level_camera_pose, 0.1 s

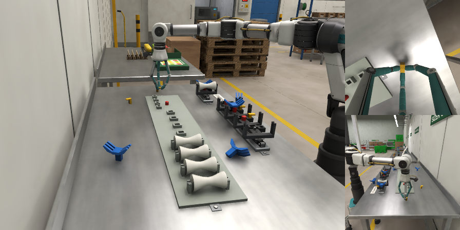R -60 410 1444, 0 100 0, 74 -1 67, 12, tips 0 -13 199, 11 7 199, -9 5 199. Base. Camera 438, 1 37 93, 100 -2 0
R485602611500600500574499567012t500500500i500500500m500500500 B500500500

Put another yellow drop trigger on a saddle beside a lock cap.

R485599611500600500574499567000t500508498i491495497m510494496
